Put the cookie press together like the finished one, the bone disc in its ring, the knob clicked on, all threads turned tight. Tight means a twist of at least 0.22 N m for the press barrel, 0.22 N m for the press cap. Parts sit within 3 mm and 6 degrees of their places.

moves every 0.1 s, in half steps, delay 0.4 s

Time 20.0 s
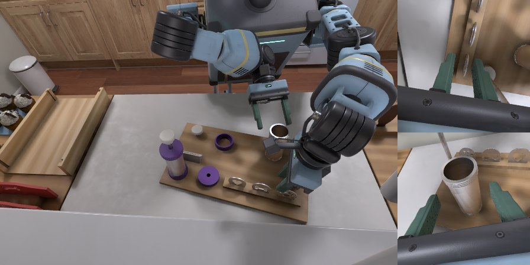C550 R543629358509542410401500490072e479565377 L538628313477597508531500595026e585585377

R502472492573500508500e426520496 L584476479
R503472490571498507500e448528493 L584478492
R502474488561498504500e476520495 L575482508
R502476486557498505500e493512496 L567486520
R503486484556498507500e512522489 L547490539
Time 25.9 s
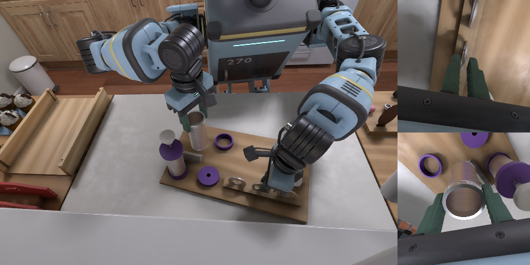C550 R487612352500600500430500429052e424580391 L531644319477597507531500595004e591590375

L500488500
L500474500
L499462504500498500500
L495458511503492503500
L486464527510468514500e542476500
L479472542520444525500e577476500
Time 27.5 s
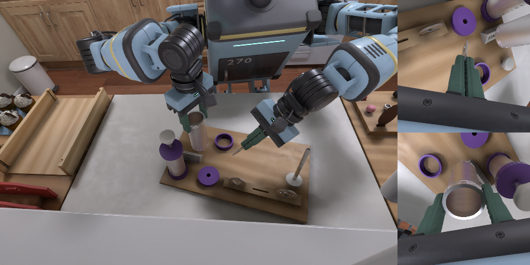C550 R487612352500600500430500429052e424580391 L519628342435576491444460572002e621576380

L492506519510470514500e425434548
L499504504506480508500e469480518
L502504501504484507500e488494505
L499504504505484506500e491496503
L496504507505486506500
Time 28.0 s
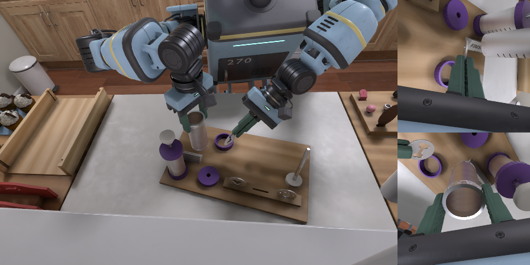C550 R487612352500600500430500429052e424579392 L514630353429565472429437533002e607546395

L496504507506486506500e491500502
L498504506506486506500e494500500
L498504506505486506500
L498506508505486506500e492500500
L498506508504484507500e494502498
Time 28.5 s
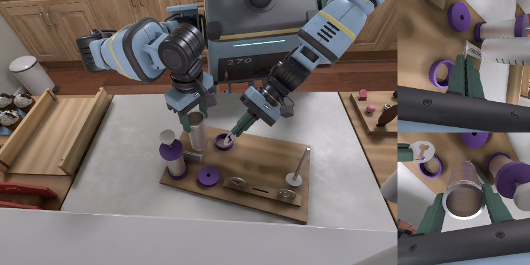C550 R487612352500600500430500429052e424579392 L513631355430562464430432520002e602543398

L498506508506480508500e490502499
L492518520515458519500e478514489
L488530534522436530500e474538467
L490536541524430530500e478564447
L493534536522438525500e483580440
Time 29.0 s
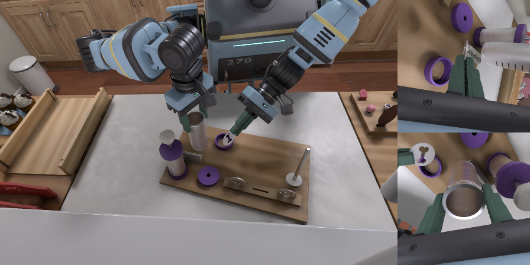C550 R487612352500600500430500429052e424579392 L513632356432560457432427506002e600543398

L497524524516456517500e489572453
L497514516509472511500e495556467
L498506508e499532483
hold
L501500498499500502500
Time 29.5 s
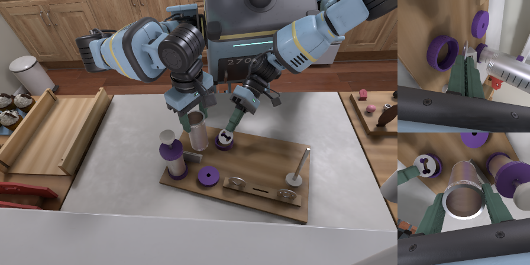C550 R487612352500600500430500429052e424579392 L510640365448556436460417460002e594555388

L500500500
L500500500500500500500
hold
hold
L496508501
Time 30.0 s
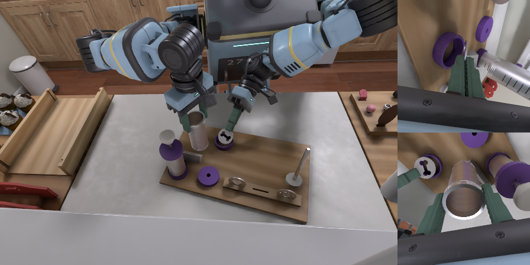C550 R487612352500600500430500429052e424579392 L510641366452556433468417454002e594563384

L491514502
L494518500
L496516499
L499514498
L499510498
L497506497
L495502494
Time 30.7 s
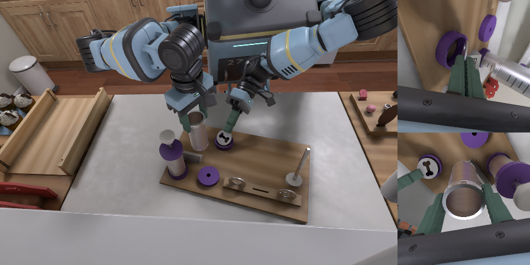C550 R487612352500600500430500429052e424579392 L509644367452556433467417454002e592565383

hold
hold
hold
L498498499500500500511
L499496498
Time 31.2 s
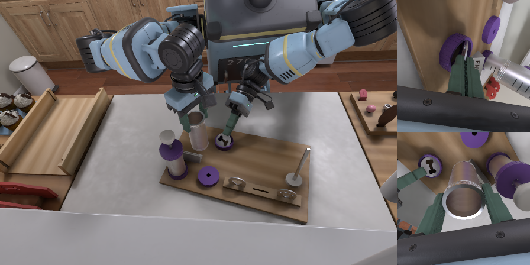C550 R487612352500600500430500429052e424579392 L508646366452556433467417454002e591567382

hold
L501498498502500499500
L500502500511500493500
L498502499519498485500e502484507
L498504499530498478500e506484506
L500504500537500474500e510492503
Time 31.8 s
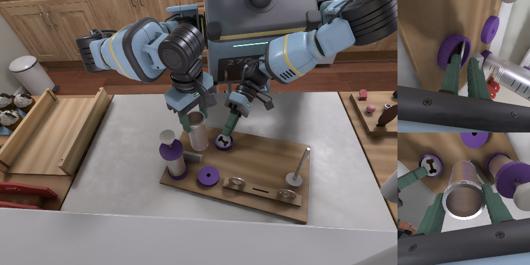C550 R487612352500600500430500429052e424579392 L508646365452556433467417454013e591567382

L500502500539500474500e507502498
L501500504537500476500
L507498512524500484500
L513494519511500493540
L514486521503502497540
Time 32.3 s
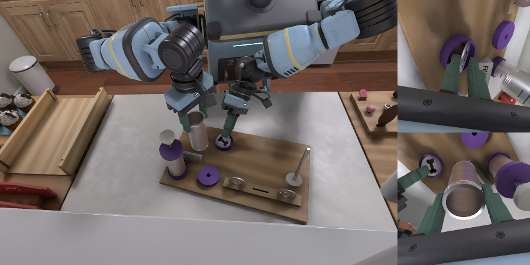C550 R487612352500600500430500429052e424579392 L507646365463576446456435438013e592564383

L513480519495506496540
L510490509479524485535e499494504
L504502499464544474500e485500502
L501510496453554469500e480508498
L501508496449558468500e477504501
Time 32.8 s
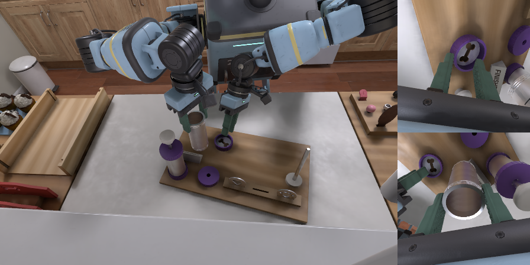C550 R487612352500600500430500429052e424579392 L509645368473588462449453428037e593563384

L501508498450560466500e484510497
L501508498448560465500e487512496
L498508499448560465500e490518493
L496506499449558468500e497520491
L496508501453554469500e496516493
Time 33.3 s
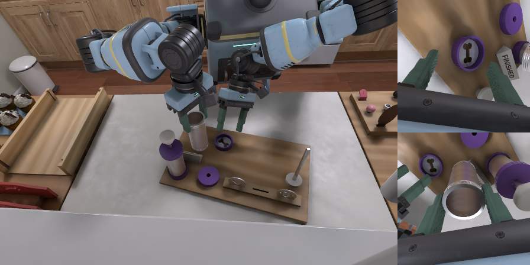C550 R487612352500600500430500429052e424579392 L511645369472578443417451472072e590563384

L497508503458548473500e502512492
L498504501470536481500e509514492
L500502500483522488500
L500500500491510495500e505502497
hold
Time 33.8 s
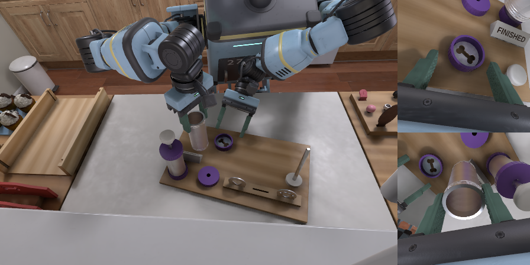C550 R487612352500600500430500429052e424579392 L510647369458557429410483540072e588567383

hold
hold
R511504505 L494508492
R523510513503498497500 L486514483
R541520525508498494500 L482514478
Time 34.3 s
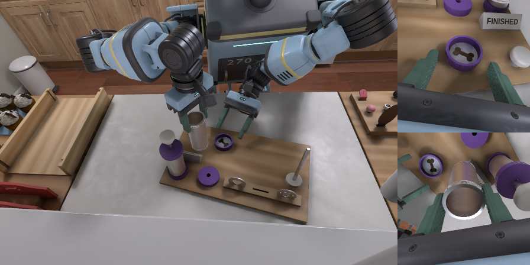C550 R487612352500600500430500429052e424579392 L510647369449550430419500558072e589569382

R555526533511498493500 L482512476
R559528534512498493500 L486510477
R553524531511498493500 L489506482501498498472
R537516522508498494500 L492502491
R521508513 L496500499500500500500
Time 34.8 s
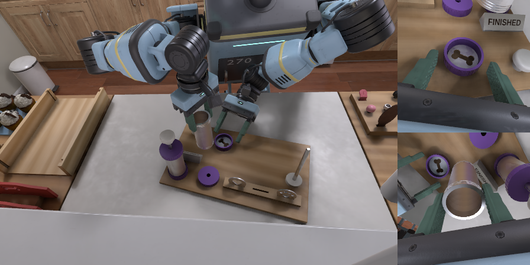C550 R492614354502600503431504428052e425580390 L508650366450550429419500558072e587571381

R509504505502500499500e500498500
R504502501501500498500e499494502
hold
hold
R496510501
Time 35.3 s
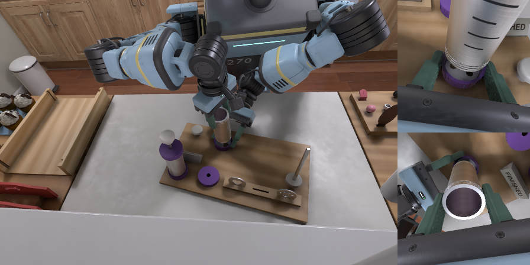C550 R504620361507599511432513428052e430583386 L505651362450550429418500558059e586572381

R494518500
R494518500
R498512499
R500508500
R498506499
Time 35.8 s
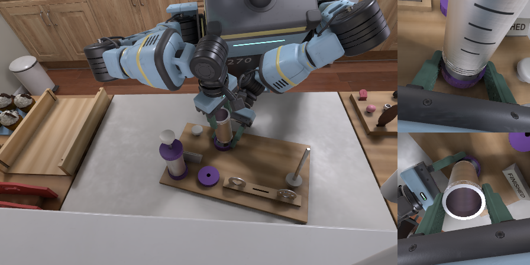C550 R504621361508599511432513428052e430583386 L505651362450550429418500558059e586572381

R497504497
R495502494
R500502500494500505500
R506504508489500509500
R509504513484500512500
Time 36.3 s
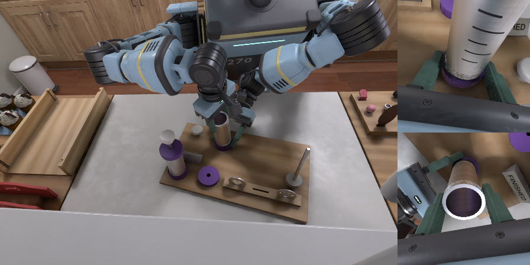C550 R503625361508599511432513427052e429585386 L505651362450550429418500558059e586572381

R509504513484500510500
R507504511492500506500
R505504506
hold
R499502502
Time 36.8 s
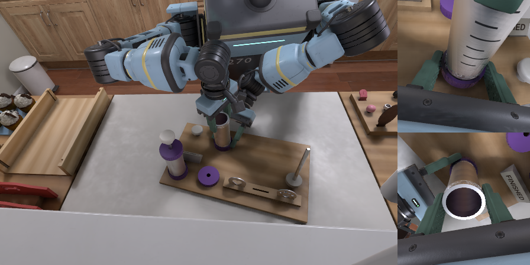C550 R504626362503600504432505427052e430583386 L505651362450550429418500558059e586572381

hold
hold
R499502502502546501500e501492502
R499502502504590501500
R499502502504604501500e500480506
R499502502504606501500
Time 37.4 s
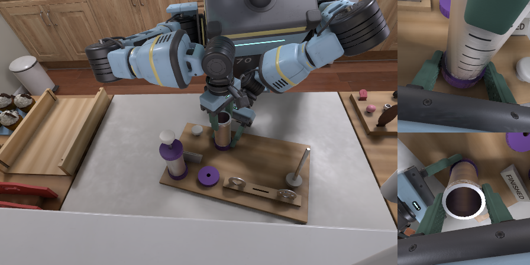C550 R505626363500600499432499427052e431583385 L505651362450550429418501558059e586572381

R499502502504608501500
R499502502504608501500e503484505
R499502502504606501500
R499502502504608501500
R499502502504608501500e505480506
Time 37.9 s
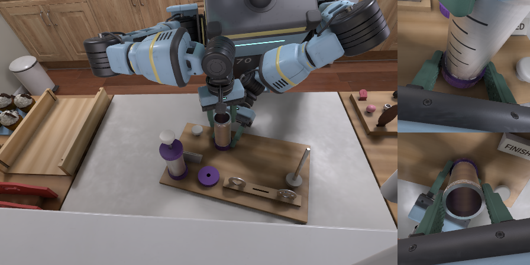C550 R505627363500600499400500490052e431579386 L505651362450550429418500558059e586572381

R499502502506608502500
R501502502506608502500e505480506
R501502502505606504500
R501502502506606502500e504478507
R499502502506608502500
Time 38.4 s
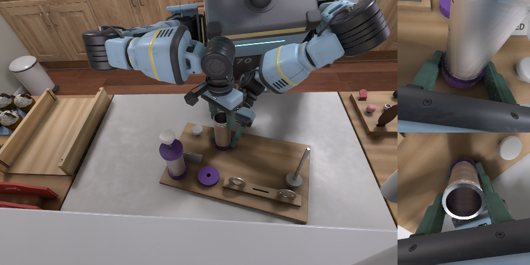C550 R505627363500600499439501579052e431575388 L505651362450550429418500558059e586572381

R501502502506608502500
R501502502504608501500e506478508
R501502502504606499500
R501502502504606499500e505476510 L501500498
R501502502504606499500
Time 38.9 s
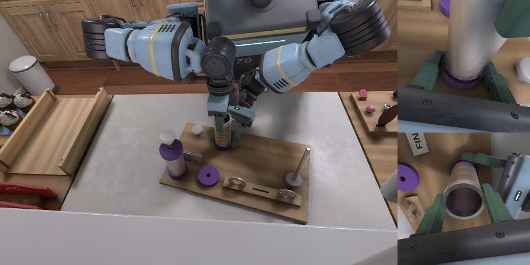C550 R505627363500600499534501594052e432569390 L505651362450550430418500558059e586572381

R501502502504608499500
R502502501504606499500e502498501
R502502501504602499500
R500502500504600501500e497508497
R500502500502602501500
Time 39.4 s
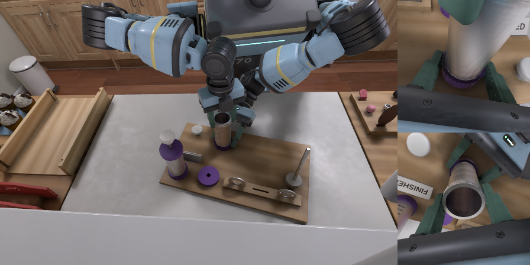C550 R505627363500600499598500521052e434563393 L505651362450550429418500558059e586572381

R499502502502602501500e498504499
R499502502504600501512
R499502502504570501500
R500502500502530501500
hold
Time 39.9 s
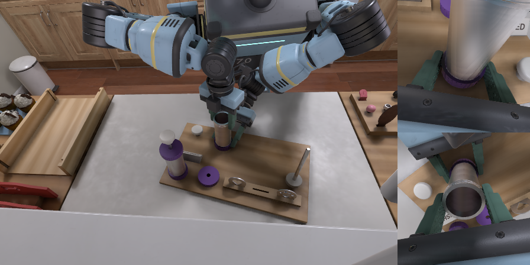C550 R505627363500600499572500431052e434562393 L505651362450550429418500558059e586572381

hold
R499500502500468500500e490532486
R499500502498424499500
R498500499499398498500
R500500500499392498500
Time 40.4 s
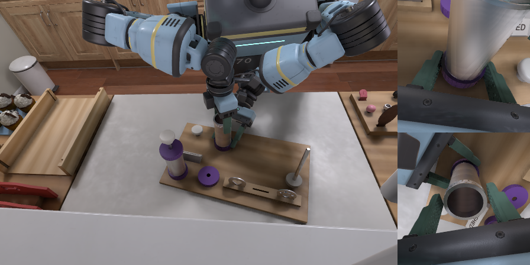C550 R505627364500600500529500404064e434561393 L505651362450550429418500557059e586572381

R500500500498392499500
R500500500496392499500e498518493
R500500500497392497500
R500500500499392498500
R500500500498392499500e500516494
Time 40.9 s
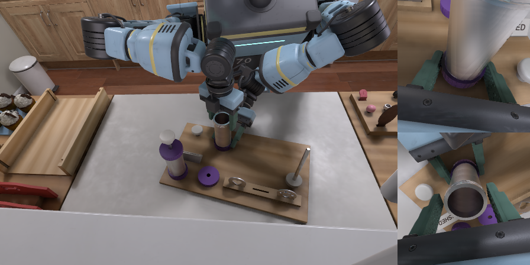C550 R505627364500600500583500444064e432569390 L505651362450550429418500557059e586572381

R500500500498392499500
R500500500498394499500
R500500500499394498500e497516495
R500500500499392498500e501504498
R500500500499392498500
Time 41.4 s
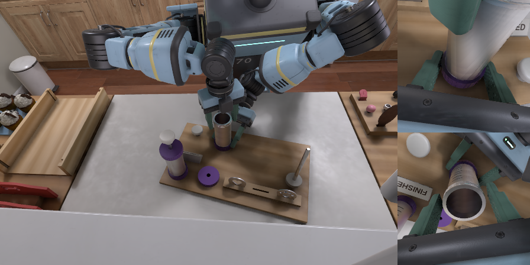C550 R505627364500600500591500542064e431575388 L505651362450550429418500558059e586572381

R500502500499392498500e499514496
R498502499497392497500
R500500500496392499500e499514496
R500500500498392499500
R500500500498392499500e501510496
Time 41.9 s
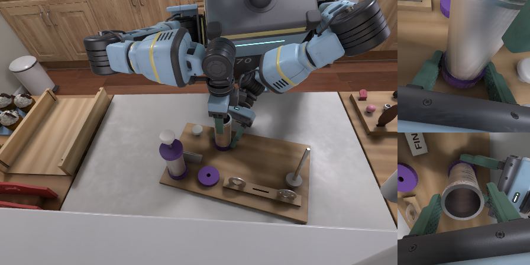C550 R505627364500600501513500599064e431579386 L505651362450550429418500558059e586572381

R500500500499394498500
R500500500499424498500
R500500500500468500500
hold
R500500500500500500476
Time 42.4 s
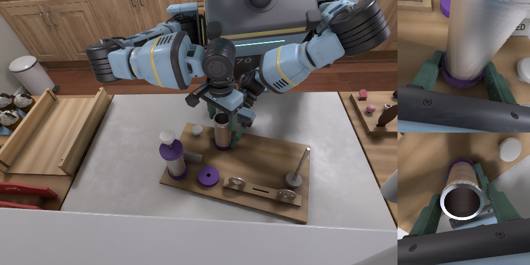C550 R505627364500600500422500563064e431583385 L505651362450550429418500558059e586572381

hold
hold
hold
hold
R499502502502532501500
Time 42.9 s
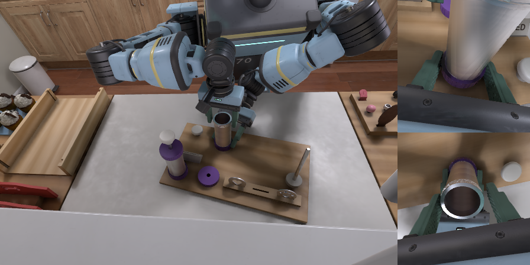C550 R505627364500600500405500533057e431584385 L505651362450550429418500558059e586572381

R499502502501578502500e499488504
R499502502503602503500
R498502501503608503500e501484504
R498502501503610503500
R498502501503608503500e500480506
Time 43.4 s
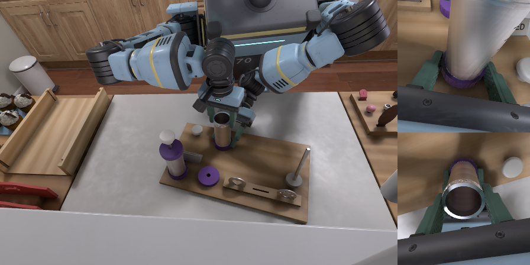C550 R505627364500600500413500549052e431584385 L505651362450550429418500558059e586572381

R498502501503610503500
R498502501505610504500
R499502502505610504500e503480505
R499502502506610502500
R499502504506608502500
